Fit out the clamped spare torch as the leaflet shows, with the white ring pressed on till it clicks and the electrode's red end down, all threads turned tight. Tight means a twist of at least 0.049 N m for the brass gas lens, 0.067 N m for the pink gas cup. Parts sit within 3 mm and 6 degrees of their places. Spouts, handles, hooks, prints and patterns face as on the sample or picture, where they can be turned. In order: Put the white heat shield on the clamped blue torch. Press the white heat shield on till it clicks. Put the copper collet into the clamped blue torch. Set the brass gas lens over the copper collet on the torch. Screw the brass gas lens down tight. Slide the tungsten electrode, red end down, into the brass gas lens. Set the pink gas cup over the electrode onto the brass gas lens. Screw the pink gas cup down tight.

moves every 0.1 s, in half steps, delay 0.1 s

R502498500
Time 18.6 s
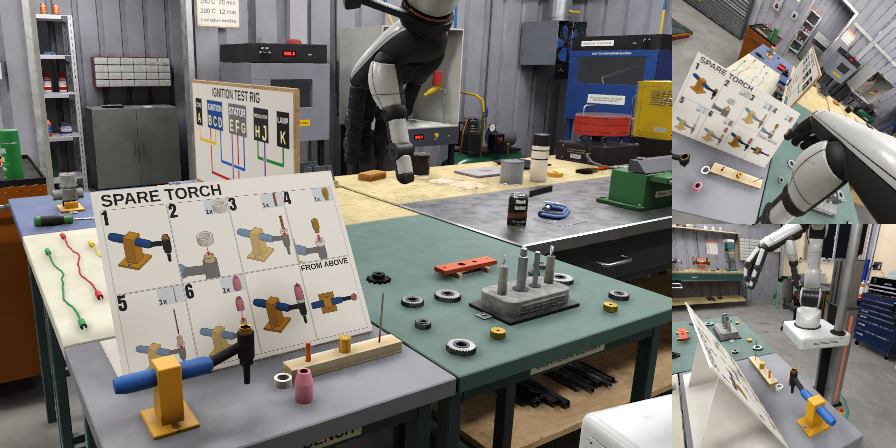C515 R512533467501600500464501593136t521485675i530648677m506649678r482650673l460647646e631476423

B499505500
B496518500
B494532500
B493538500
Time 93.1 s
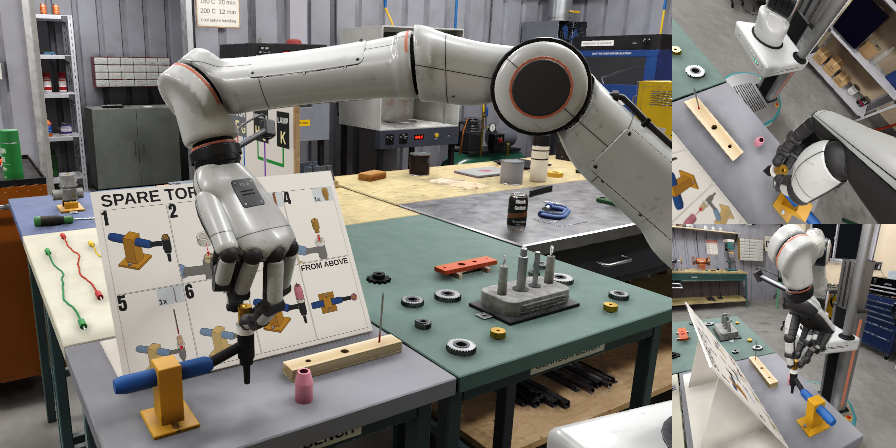C515 R468580447481597517570526434013t516547676i533578677m509585679r486561579l469559572e554505430

R502474498504484498500t502493500i500512501m500507500r500498505l501498505
R502470500511452493500t504493500i500514500m500505500l500498505
R502470500515430487500t504497501i500509501r500496506l501498508
R502474498517420483500t503501501r500498507l501499506
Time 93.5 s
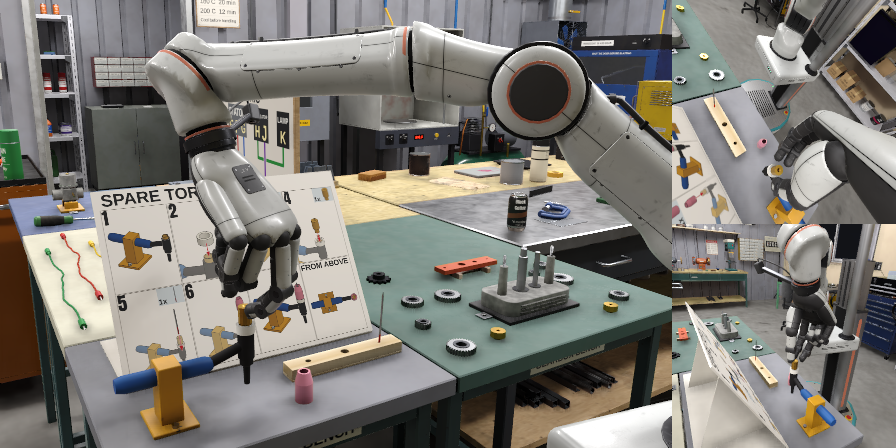C515 R468574447479597516584526453029t519540676i533591677m509591678r486559584l469557577e553506428

R502476498519416483500r500499506l500500504
R502484498517438487500t501501500i500499500r500501505l500500502
R504492498509472493500r500500503l501500502
Rr500500503
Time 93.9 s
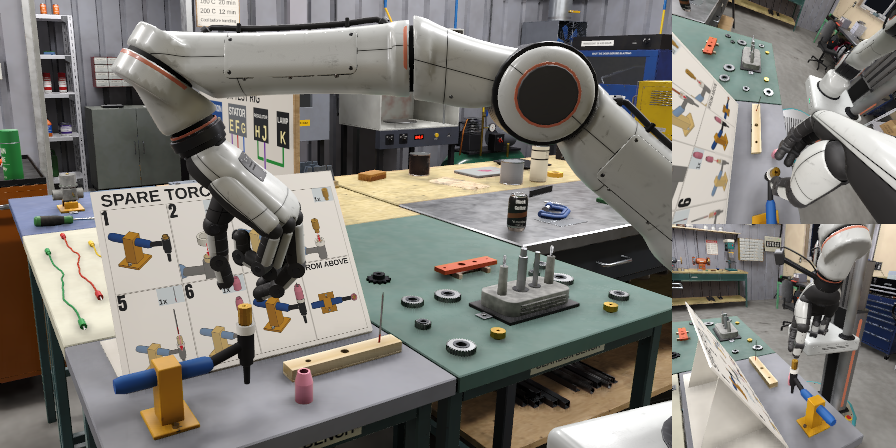C515 R468570447480597516598520503028t521542677i533591678m509591678r486557591l469556582e552507421

Rl501499502
R502498500502500500500
hold
Ri500501500
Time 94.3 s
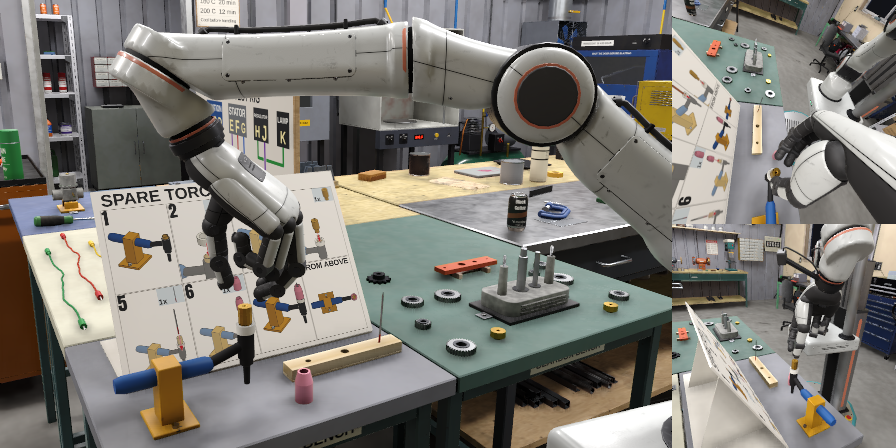C515 R468570447480597517598519504028t521542677i533591678m509591678r486557594l470555584e551507420

Rt500493502i499510503m500494496
Rt500475504i497529504m499477477
Rt500456501i494541501m499470450
Rt501454497i491542496m499481442
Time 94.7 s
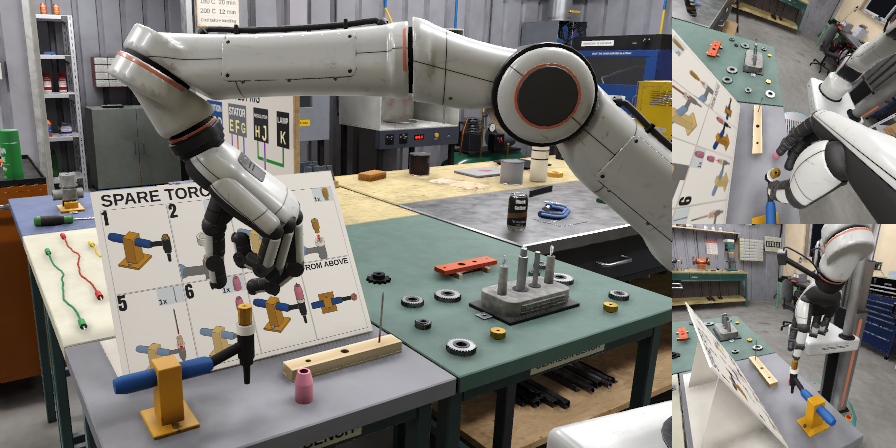C515 R468570447480597517598519504046t521525680i532612682m508573661r486557594l470555584e551507420

Rt501468495i492528494m501494460
Ri494513496m502499483
Rm501500493
Rm500502495
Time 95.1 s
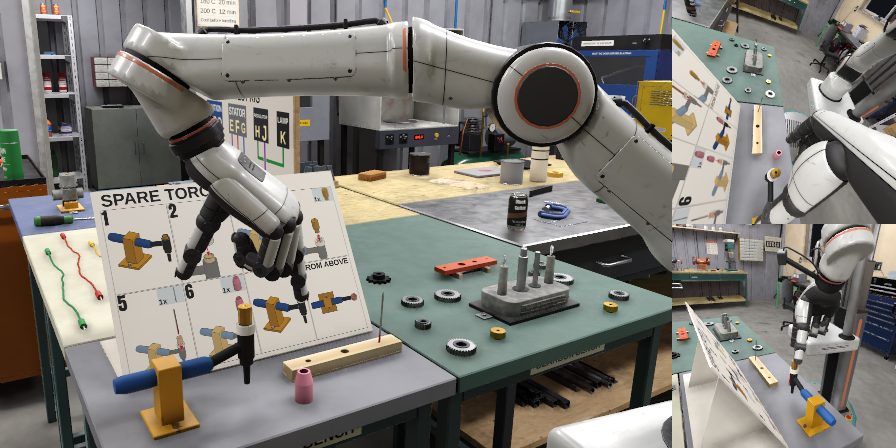C515 R468570447480597517598519504096t522486676i522646677m509560610r486557594l470555584e551507420

Rt500499500
hold
R506500500500496500500t500508501i500497501
R515500509500486496500t500513502i500491502
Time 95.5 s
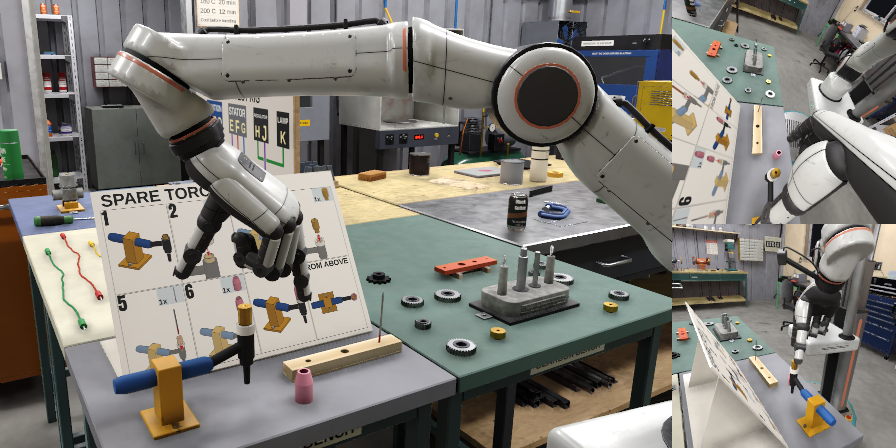C515 R468570447480597517598519504099t522484675i521648676m508562606r486557594l470555584e551507420

R529498518503474492500t500514501i500489501
R544500532505458488500i500489500
R557500541505442484500i500489500
R566500549505430482500i500488500
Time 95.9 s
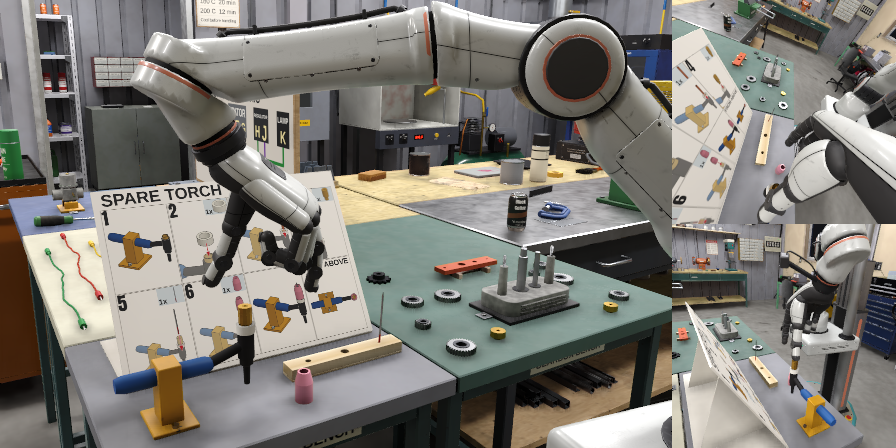C515 R475571452483597514595512530076t522501679i521634678m508562606r486557594l470555585e558500419

R572500554505424482500t500502498i500487500
R576500556505420482500t500508500i500488500
R576500556505420482500t500512500i500488500
R578500556503420484500t500512500i500488500
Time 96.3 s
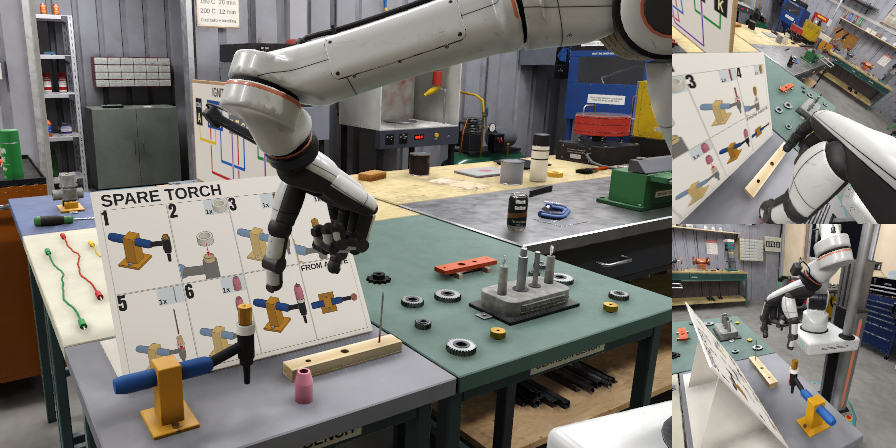C515 R490572464488599508562501578063t522506677i521617678m508562606r486557594l470555585e579485418

R576500556503420486500t500511500i500488500
R576502554501422488500t500511500i500488500
R572506552501424488500t500511500i500488500
R565512547501430490500t500510500i500488500
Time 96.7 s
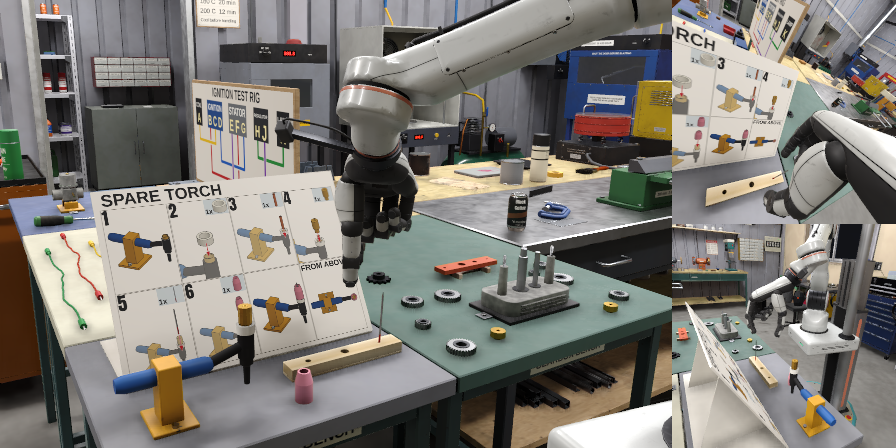C515 R507573476495600502506498600040t522520677i522602678m508562606r486557594l470555585e605477417

R551516538498442494500t500510500i500488500
R530518522498460496500t500511500i500489500
R515516511500476498500t500511500i500494500
R508510505502490500500t500512500i500497500
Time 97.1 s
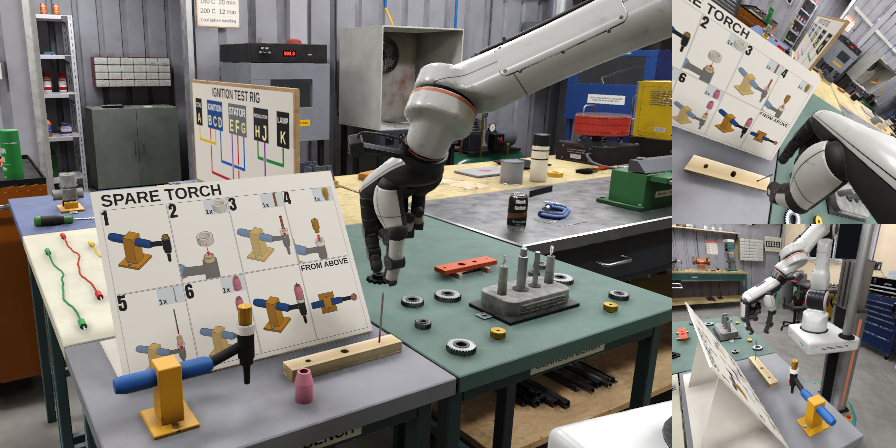C515 R516577482500600499467501594020t522534677i522588678m508562606r486557594l470555585e620476413

Rt500511500
Rt500503499i501495499m500500499r500500499
R502498500500500500500t500501500i500499500m501500500r500501500
Rt500501499i500499499r500501500
